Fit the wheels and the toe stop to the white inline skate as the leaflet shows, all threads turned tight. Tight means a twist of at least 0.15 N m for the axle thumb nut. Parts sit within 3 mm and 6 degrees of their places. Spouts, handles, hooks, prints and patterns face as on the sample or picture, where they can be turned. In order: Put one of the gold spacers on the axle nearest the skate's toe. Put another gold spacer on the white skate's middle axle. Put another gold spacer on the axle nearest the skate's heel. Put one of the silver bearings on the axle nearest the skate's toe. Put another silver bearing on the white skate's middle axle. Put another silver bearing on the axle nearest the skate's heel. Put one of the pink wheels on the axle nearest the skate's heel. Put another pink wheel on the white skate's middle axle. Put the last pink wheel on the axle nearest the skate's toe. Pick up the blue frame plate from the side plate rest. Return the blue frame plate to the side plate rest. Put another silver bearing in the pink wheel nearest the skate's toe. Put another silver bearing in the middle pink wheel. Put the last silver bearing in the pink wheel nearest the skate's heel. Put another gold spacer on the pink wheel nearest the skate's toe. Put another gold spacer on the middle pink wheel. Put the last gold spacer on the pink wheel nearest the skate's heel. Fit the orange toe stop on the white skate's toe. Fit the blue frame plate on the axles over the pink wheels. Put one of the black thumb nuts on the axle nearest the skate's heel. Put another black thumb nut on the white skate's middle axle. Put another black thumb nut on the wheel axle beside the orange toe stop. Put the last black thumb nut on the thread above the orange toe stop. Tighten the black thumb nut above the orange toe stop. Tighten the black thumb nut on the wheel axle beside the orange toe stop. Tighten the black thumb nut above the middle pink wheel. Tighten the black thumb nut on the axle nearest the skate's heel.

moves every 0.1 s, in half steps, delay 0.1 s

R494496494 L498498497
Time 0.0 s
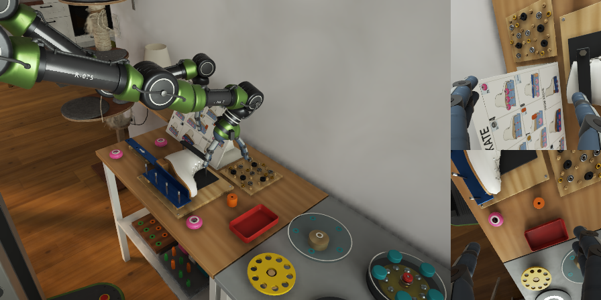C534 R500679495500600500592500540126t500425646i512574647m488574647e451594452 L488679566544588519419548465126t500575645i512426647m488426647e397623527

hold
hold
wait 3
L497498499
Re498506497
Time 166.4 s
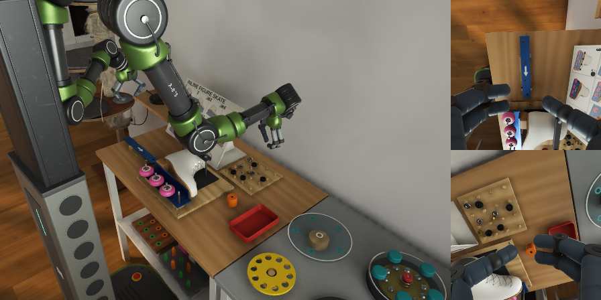C534 R540684530501600499546499411020t500481630i512518631m488518631e477636464 L394674598500600500583500555039t500528629i512473631m488473631e365642506

R446510636501484502500
R457524605500488500500 L499498498
R471530570502492499500
R484526534
hold
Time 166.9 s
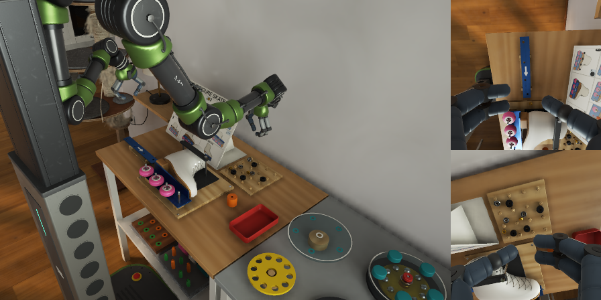C534 R531688554500600499555499416020t500481630i512518631m488518631e479630477 L394674599500600500583500555039t500528629i512473631m488473631e365642507

R497504502
hold
hold
hold
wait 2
R501498497
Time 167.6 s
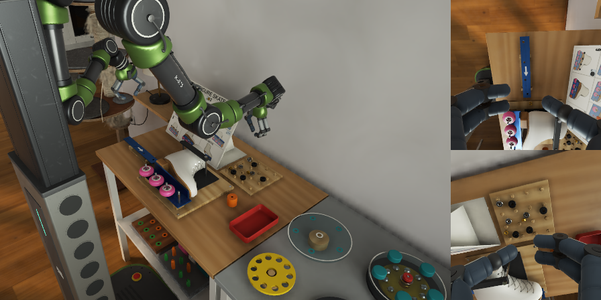C534 R531689554501600500555500416020t500481630i512518631m488518631e479630478 L394674599500600500583500555039t500528629i512473631m488473631e365642507

L501498497
hold
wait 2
R499500498 L499500498
R499506498e504504502 L499506498e499506503
R498516497e504514502 L498516497e499518503
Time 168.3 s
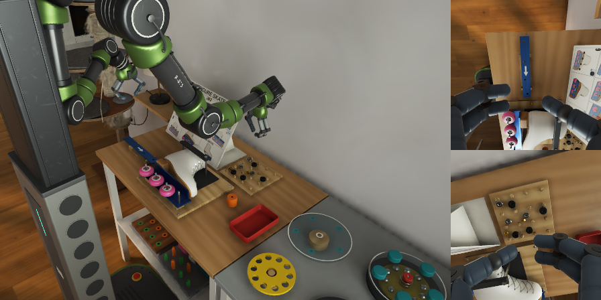C534 R531689554501600500555500416020t500481630i512518631m488518631e479630478 L395674599500600500583500555039t500528629i512473631m488473631e365642507

R498530497e504530502 L498530497e499532503
R498544497e504542502 L499544498e499544503
R499558498e504548502 L499558498e501552502
R499564498e504552502 L499564498e500554500
R499562498e504552502 L499562498e500556500
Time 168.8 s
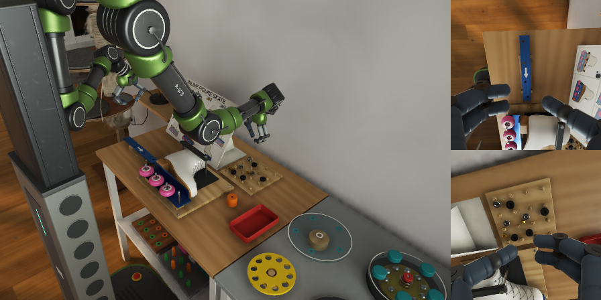C534 R531699554500600500555500416020t500481630i512518631m488518631e479638478 L395683598500600499583500555039t500528629i512473631m488473631e365650507

R499556498500500500500e504552502 L499558498e501556502
R499554498e504554502 L499556498e499556503
R499554498e504554502 L499556498e499558503
R499552498e502556503 L499552498e500558504
R499554498e501556502 L499554498e500558504
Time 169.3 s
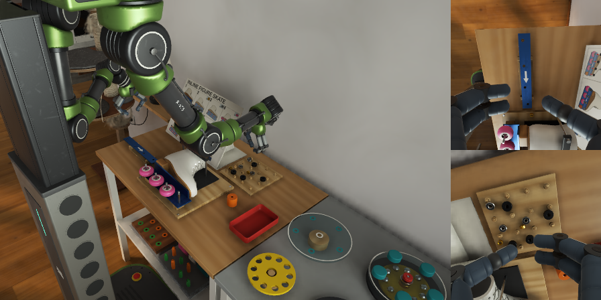C534 R531710554500600500555500416020t500481630i512518631m488518631e479649478 L395695598500600500583500555039t500528629i512473631m488473631e365661507

R499554498e501556502 L499554498e500558504
R499554498e501556502 L499554498e500558504
R499556498e501556502 L499556498e499558503
R499558498e502556503 L499558498e499558503
R499556498e502556503 L499556498e499558503
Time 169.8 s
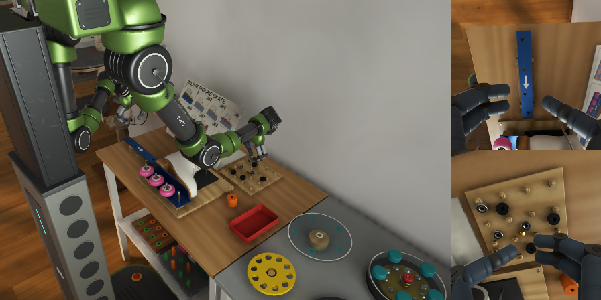C534 R531720554500600500555500416020t500481630i512518631m488518631e479659478 L395705598500600500583500555039t500528629i512473631m488473631e365670507

R499554498e501556502 L499556498e499558503
R499554498e501556502 L499554498e500558504
R499550498e501556502 L499550498e500558504
R499540498e501552502 L499540498e501556506
R499524498e501538502 L499526498e501540506
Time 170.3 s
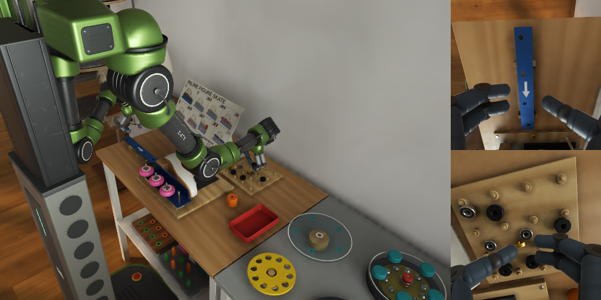C534 R531732554500600500555500416020t500481630i512518631m488518631e479670478 L395716598500600500583500555039t500528629i512473631m488473631e365682507

R499512498
hold
hold
hold
R499516498500502500500
R499532498500506500500
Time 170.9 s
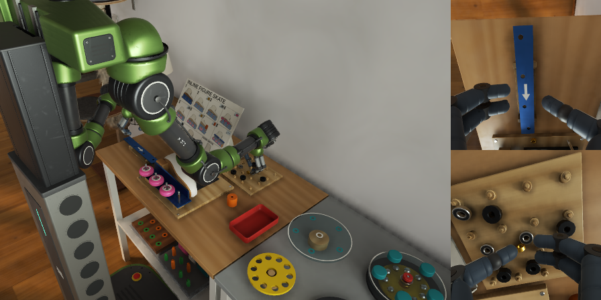C534 R531734554500600500555500416020t500481630i512518631m488518631e479675478 L395718598500600500583500555039t500528629i512473631m488473631e365687507

R499540498
R499536498
R499522498
hold
R499504498
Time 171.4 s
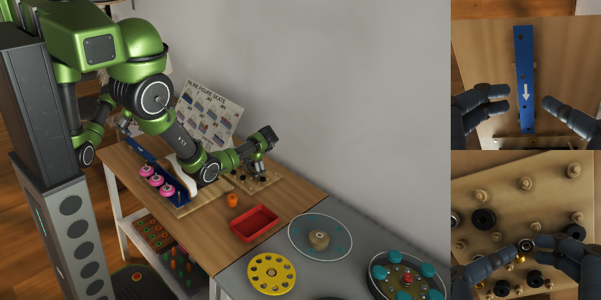C534 R531740554500600500553500415020t500481630i512518631m488518631e479675478 L395719598500600500583500555039t500528629i512473631m488473631e365687507

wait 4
Rm500501501
hold
hold
Rt500505500i500495500m500496501
hold
Rt500505500i500495500m500495500
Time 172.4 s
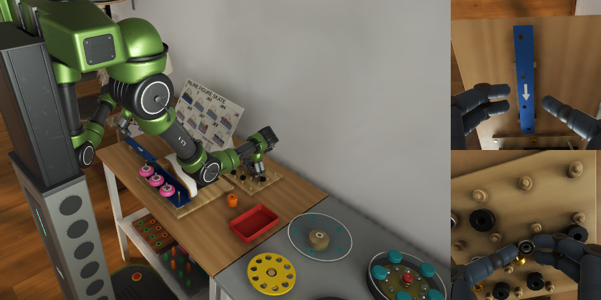C534 R531741554500600500553500415016t500483630i512516631m488516631e480675478 L395719598500600500583500555039t500528629i512473631m488473631e365687507

Rt500501500i500499500m500495500
Rt500504497i500497498m500497498
Rt500508495i500494497m500495497
Rt500509494i500493496m500494496
Rt500505497i500495497m500496497
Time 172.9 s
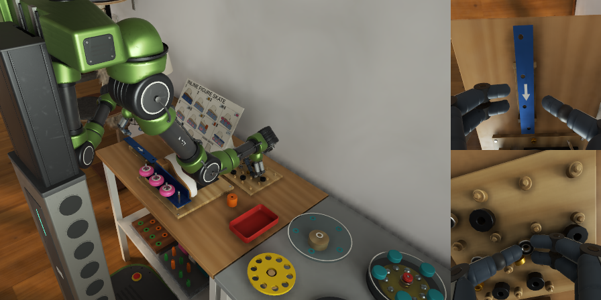C534 R531741554500600500553500415010t500487628i512514631m488513631e479675478 L395719598500600500583500555039t500528629i512473631m488473631e365687507

R499502498i500494497
Rt500506497m500495497
Ri500493496
Rt500507497m500494497
Ri500492496
Rt500508496m500493496
L499498498
hold
R499500498 L496496500
R499490498 L483488515
R499476498 L465478534
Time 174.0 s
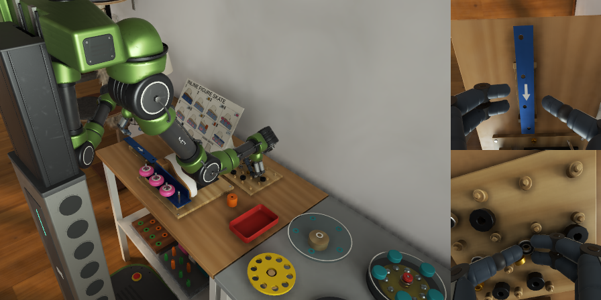C534 R531741554500600500553500415010t500487628i512514631m488513631e479675478 L394718598500600500583500555039t500528629i512473631m488473631e365687507

R499450498t500506497i500493496m500494497 L437462561
R495424496t500505497i500494496m500497498 L414446585
R486394485m500498499 L397436600
R472376470i500494497 L390430607
R448382443t500507497i500493497m500497499 L387430609
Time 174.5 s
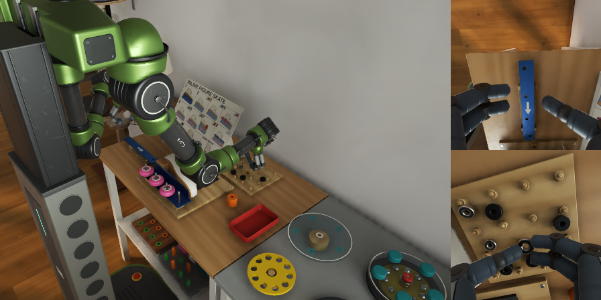C534 R529725552501600500553500415009t500487628i512514631m488512630e477677476 L378708615501600500583500555039t500528629i512473631m488473631e367688527

R425404417498498501500t500508495i500492496 L385430610
R405434397m500496498 L387436609
R392454388499496503500t500508495i500491495 L391446604
R384468386 L411470584
R376476389499496503500 L436496559
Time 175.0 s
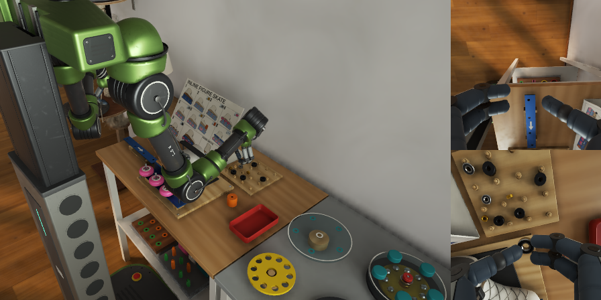C534 R514712536501600500554500416009t500487628i512514631m488512630e467683465 L358698635501600499583500555039t500528629i512473631m488473631e361684549

R370480395498496501500 L465508531
R364482404498496501500 L484506512501500502500
R359482414498496501500
R352480425
R346480439501496502500
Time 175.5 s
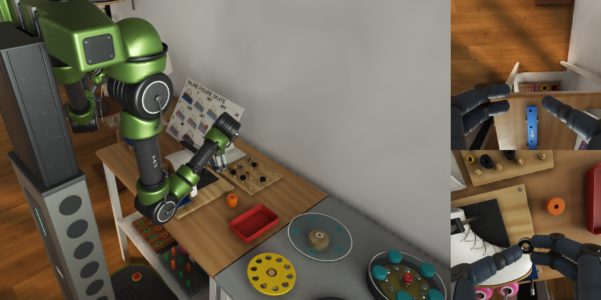C534 R484707516501600500556500417009t500487628i512514631m488512630e444688441 L352698641500600499583500555039t500528629i512473631m488473631e358681557

R343480450501496502500
R342482460499496503500
R344488466499496503500
R357518472
R379548477501496502500
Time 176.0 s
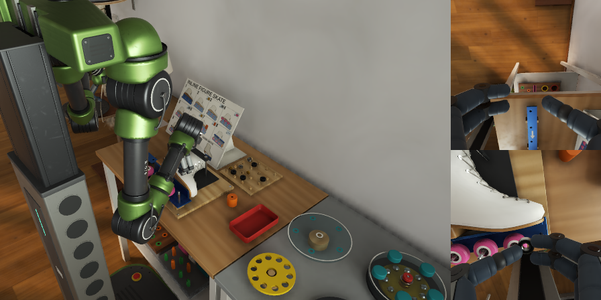C534 R456704509501600500558499418009t500487628i512514631m488512630e437685424 L352699641500600499583500555039t500528629i512473631m488473631e358681557

R417566484
R453566489
R480546494
R493526497t500506496i500493496m500499500
hold
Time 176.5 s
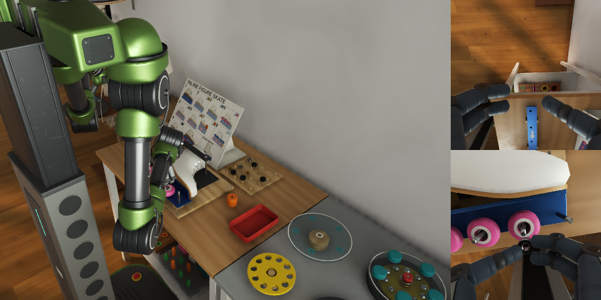C534 R443715506500600500559500419009t500487628i512514631m488512630e441682410 L352698641500600499583500555039t500528629i512473631m488473631e358681557

hold
hold
L501498497
hold
hold
R501498497
L502496496
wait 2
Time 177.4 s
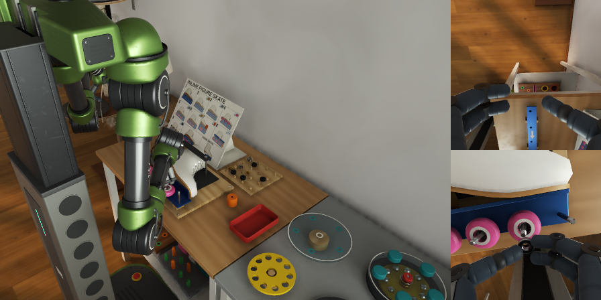C534 R443716506500600500559500419009t500487628i512515631m488512630e441681409 L352698641500600499583500555039t500528629i512473631m488473631e358681557

L501498497
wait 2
R506504506
R512510511
R512514511
R507518507
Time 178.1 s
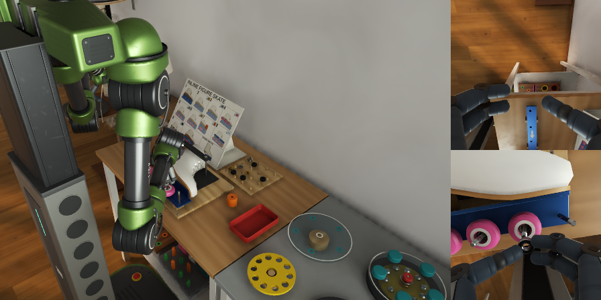C534 R444716508500600500559500419009t500487628i512515631m488512630e440682411 L352698641500600499583500555039t500528629i512473631m488473631e358681557

R503520501
R502526499
R501530497
R502534496
R502530496
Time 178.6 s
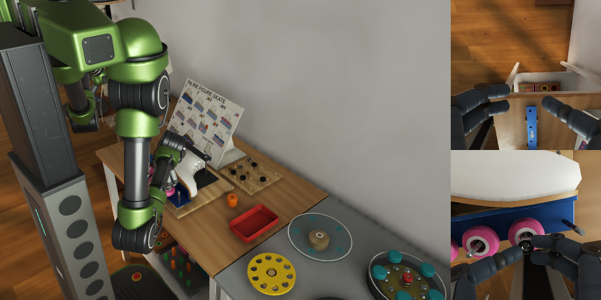C534 R444721509500600500559500419009t500487628i512515631m488513630e440682411 L352698641500600499583500555039t500528629i512473631m488473631e358681557

R503524498
R502520499t500507496i500492495
R502516499t500508495i500491495m500497499
R502512496i500490494m500496498
hold
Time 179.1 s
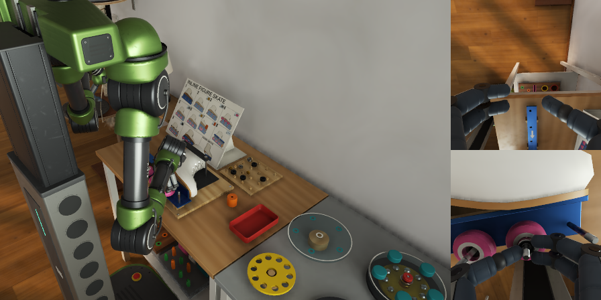C534 R444725509500600500559500419009t500488627i512515631m488513631e440681410 L352698641500600499583500555039t500528629i512473631m488473631e358681557

R502508496m500495498
Ri500490495
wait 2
R502502496t500504498i500495497m500497499
R502494496t500500501i500499500m500499500
R502486496t500498500i500502500m500502500
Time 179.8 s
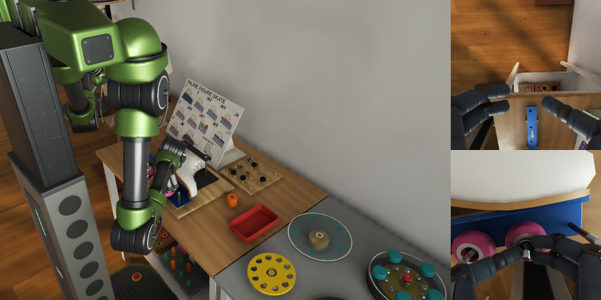C534 R444725509500600500559500419010t500487627i512515630m488513631e440681410 L352698641500600499583500555039t500528629i512473631m488473631e358681557

R500480500
R494482509i500501500
R486490516t500498501m500502500
R486502516t500498502m500502500
R489510512t500498502
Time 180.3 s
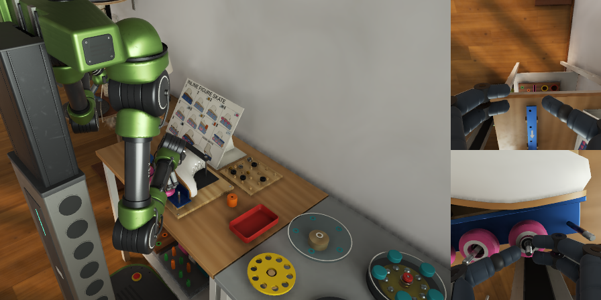C534 R444723510500600500559500419013t500485627i512516630m488515631e441682411 L352698641500600499583500555039t500528629i512473631m488473631e358681557

R493518507t500498501
R497524502500500500500i500501500
R499526498t500499501
R501528497i500501501
R500524496
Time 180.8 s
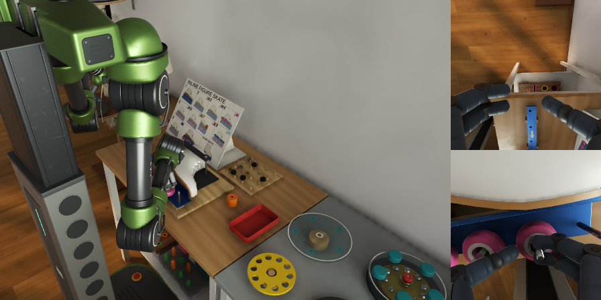C534 R442726512500600500559500419016t500483629i512516629m488516629e442682413 L352698641500600499583500555039t500528629i512473631m488473631e358681557

R501518497
R499500498i500502504m500502504
R499478498i500503505m500503505
R500452496i500503505m500503505
R502434492
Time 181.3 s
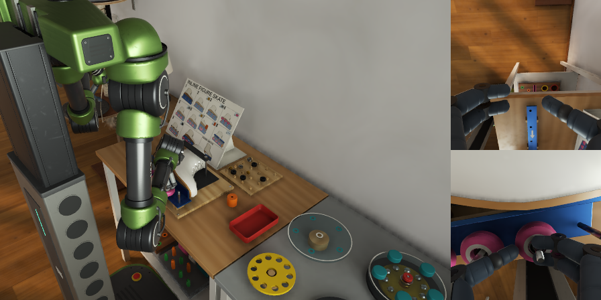C534 R442726512500600500559499419016t500483630i512516630m488516630e442683413 L352698641500600499583500555039t500528629i512473631m488473631e358681557

R508436479i500500499m500500499
R511454469i500499498m500499498
R510474470
hold
R504494491
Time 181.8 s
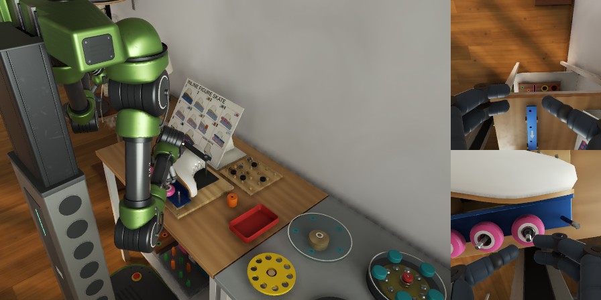C534 R443716508500600500559500419017t500483630i512517631m488517631e441682412 L352698641500600499583500555039t500528629i512473631m488473631e358681557

hold
hold
hold
R510478501t500498500i500501500m500501500
R526456507
R563444522m500501500
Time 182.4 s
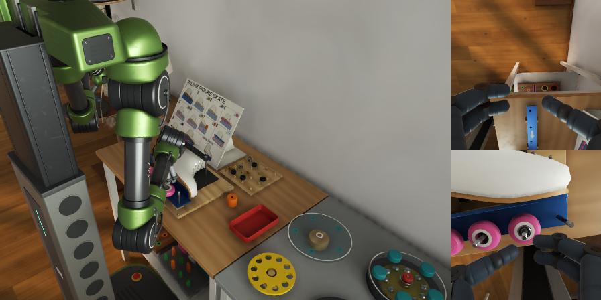C534 R444714507500600500559500419018t500482630i512517631m488517631e440682411 L352698641500600499583500555039t500528629i512473631m488473631e358681557

R601446536500502500500
R635462545500508500500
R654478550500514500500
R665494548500520500500
R668502546499524498500
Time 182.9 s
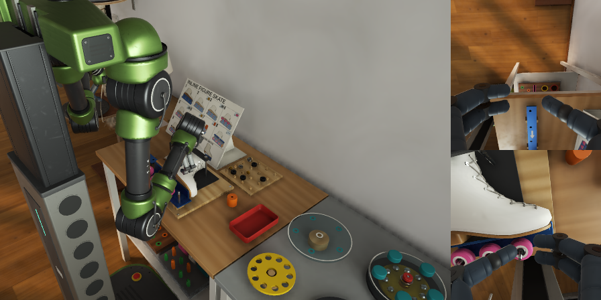C534 R463706515499600500556500417020t500481630i512518631m488518631e439687430 L352698641500600499583500555039t500528629i512473631m488473631e358681557

R670510545499528498500
R668514546499530498500
R668516546499532498500
R666520547501532497500
R663524553501534497500
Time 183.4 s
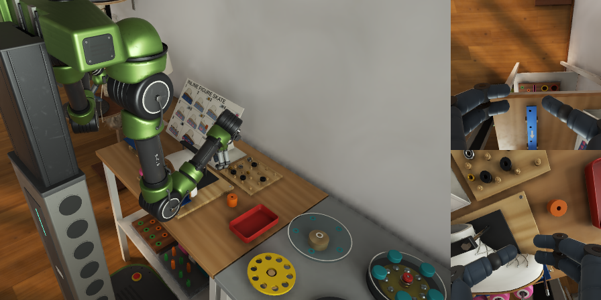C534 R500708526499600499538500407020t500481630i512518631m488518631e455687454 L352698641500600499583500555039t500528629i512473631m488473631e358681557

R655530563501534497500
R636540585501534497500
R608550605501532497500
R554560624501526497500
R500566632501518497500
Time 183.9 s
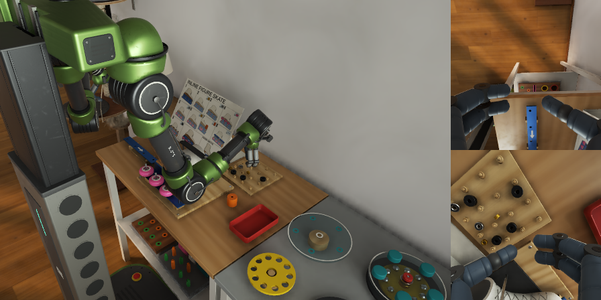C534 R526714539499600499518499402020t500481630i512518631m488518631e469682465 L352698641500600499583500555039t500528629i512473631m488473631e358681557

R453576629
R430582615503506498500
R436580583
R454572550
R474550523502500499500
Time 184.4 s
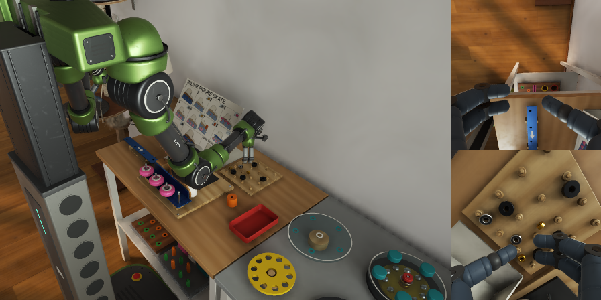C534 R521730564499600499509499400020t500481630i512518631m488518631e471678477 L352698641500600499583500555039t500528629i512473631m488473631e358681557

hold
hold
R496502500
R497500499
hold
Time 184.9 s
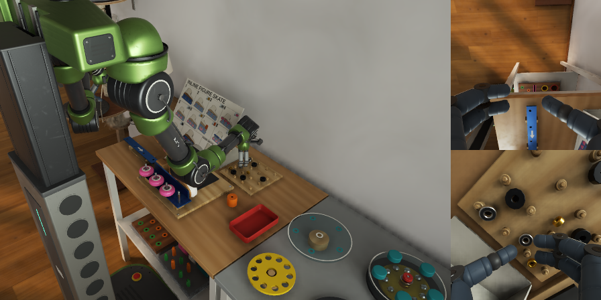C534 R519735566499600500509500400020t500481630i512518631m488518631e470678478 L352698641500600499583500555039t500528629i512473631m488473631e358681557

R499506498
R500520500502500499500
R500530500
R499532498
R499524498
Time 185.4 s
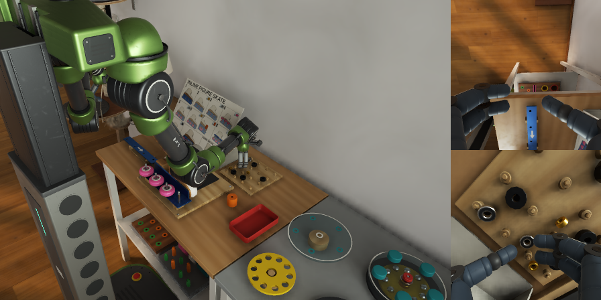C534 R519737566500600500509500400020t500481630i512518631m488518631e470678478 L352698641500600499583500555039t500528629i512473631m488473631e358681557

hold
hold
hold
hold
Rt500505500i500495500m500495500
hold
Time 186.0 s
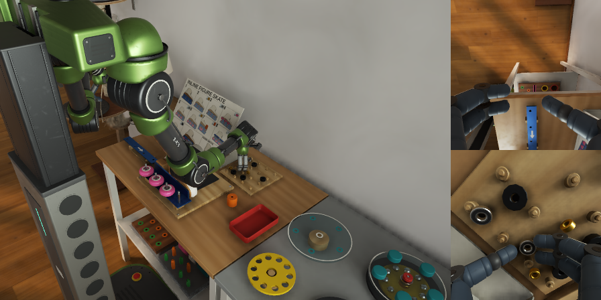C534 R518740566500600500509500400020t500481630i512518631m488518631e470678478 L352698641500600499583500555039t500528629i512473631m488473631e358681557

Rt500505500i500495500m500495500
Rt500505500i500495500m500495500
Rt500502498i500498499m500498499
Rt500506496i500496497m500496497
Ri500495497
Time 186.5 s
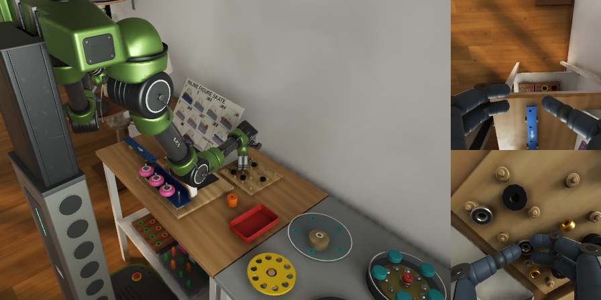C534 R518740566500600500509500400010t500486630i512513632m488513632e470678478 L352698641500600499583500555039t500528629i512473631m488473631e358681557

R501500497t500505497m500496497
Rt500507496i500494497m500494497
hold
Rt500508496i500493497
hold
Rt500509495i500492496m500493496
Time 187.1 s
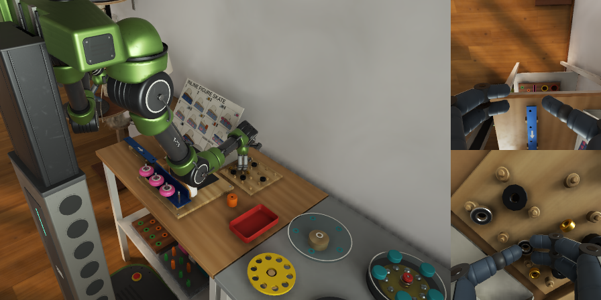C534 R518740566500600500509500400010t500487629i512513631m488513631e470678478 L352698641500600499583500555039t500528629i512473631m488473631e358681557

hold
hold
R501488497
R501472497
R501442497
R499414498
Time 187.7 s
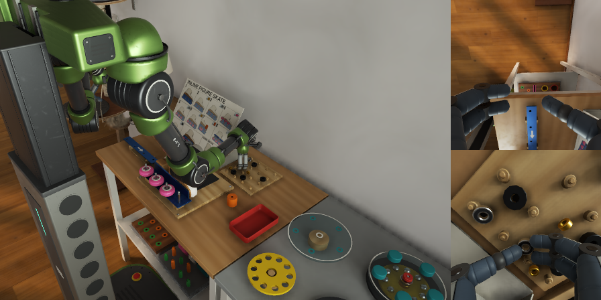C534 R519737566500600500509500400009t500487629i512513631m488513631e470678478 L352698641500600499583500555039t500528629i512473631m488473631e358681557

R499380498
R497354495
R486338485
R471340469
R441370440
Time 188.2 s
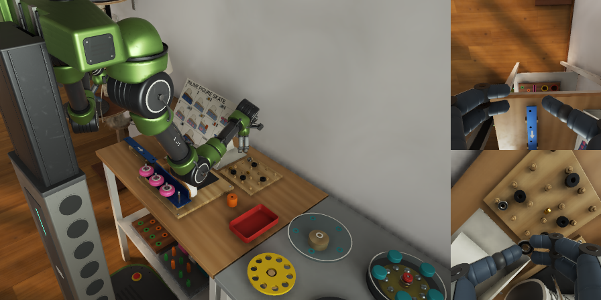C534 R517709565500600501509501400009t500487629i512513631m488513630e470678479 L352698641500600499583500555039t500528629i512473631m488473631e358681557

R413408413498498501500
R389450395498496501500
R375482387498492501500
R364504389498488501500
R358516393498484501500
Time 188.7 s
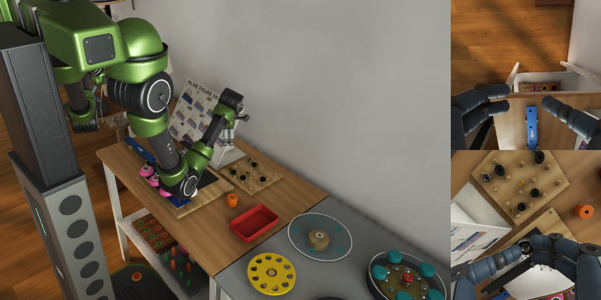C534 R499698548501600501512501401009t500487629i512513631m488513630e462683469 L352698641500600499583500555039t500528629i512473631m488473631e358681557

R351522405498480501500
R346528417498474501500
R342534429499468503500
R339538438499464503500
R336538445499460503500
